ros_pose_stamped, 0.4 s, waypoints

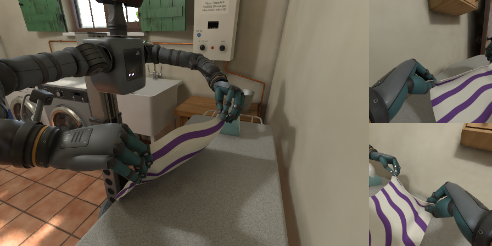R 436 -455 1023, 38 52 -76, 82 19 54, 0, tips 16 40 125, 22 51 126, 7 51 126, -12 47 122, -28 49 109. L 542 -193 1027, 6 -67 -74, -77 44 -47, 0, tips 16 -44 124, 22 -53 126, 4 -51 125, -12 -47 122, -27 -49 109. Camera 607 -688 1230, -32 85 -42, 93 36 1
right_pose: {position: {x: 0.4360, y: -0.4552, z: 1.0225}, orientation: {x: 0.536, y: 0.770, z: 0.347, w: 0.008}}
right_gripper: {position: 0.0000}
right_thumb: {thumb_x: 0.0161, thumb_y: 0.0405, thumb_z: 0.1250}
right_index: {index_x: 0.0221, index_y: 0.0515, index_z: 0.1260}
right_middle: {middle_x: 0.0069, middle_y: 0.0512, middle_z: 0.1260}
right_ring: {ring_x: -0.0123, ring_y: 0.0471, ring_z: 0.1219}
right_little: {little_x: -0.0280, little_y: 0.0494, little_z: 0.1093}
left_pose: {position: {x: 0.5422, y: -0.1927, z: 1.0267}, orientation: {x: 0.406, y: -0.839, z: 0.340, w: 0.127}}
left_gripper: {position: 0.0000}
left_thumb: {thumb_x: 0.0158, thumb_y: -0.0443, thumb_z: 0.1238}
left_index: {index_x: 0.0223, index_y: -0.0529, index_z: 0.1265}
left_middle: {middle_x: 0.0044, middle_y: -0.0511, middle_z: 0.1253}
left_ring: {ring_x: -0.0124, ring_y: -0.0473, ring_z: 0.1219}
left_little: {little_x: -0.0272, little_y: -0.0488, little_z: 0.1093}

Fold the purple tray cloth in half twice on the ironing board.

right_pose: {position: {x: 0.4214, y: -0.4496, z: 0.9933}, orientation: {x: 0.543, y: 0.764, z: 0.349, w: 0.029}}
right_gripper: {position: 0.0002}
right_thumb: {thumb_x: 0.0206, thumb_y: 0.0793, thumb_z: 0.1029}
right_index: {index_x: 0.0188, index_y: 0.0275, index_z: 0.1139}
right_middle: {middle_x: 0.0051, middle_y: 0.0393, middle_z: 0.1192}
right_ring: {ring_x: -0.0123, ring_y: 0.0473, ring_z: 0.1219}
right_little: {little_x: -0.0279, little_y: 0.0496, little_z: 0.1093}
left_pose: {position: {x: 0.5288, y: -0.1880, z: 0.9940}, orientation: {x: 0.382, y: -0.849, z: 0.347, w: 0.113}}
left_thumb: {thumb_x: 0.0204, thumb_y: -0.0798, thumb_z: 0.1028}
left_index: {index_x: 0.0179, index_y: -0.0271, index_z: 0.1142}
left_middle: {middle_x: 0.0050, middle_y: -0.0405, middle_z: 0.1199}
left_ring: {ring_x: -0.0124, ring_y: -0.0475, ring_z: 0.1218}
left_little: {little_x: -0.0271, little_y: -0.0496, little_z: 0.1093}
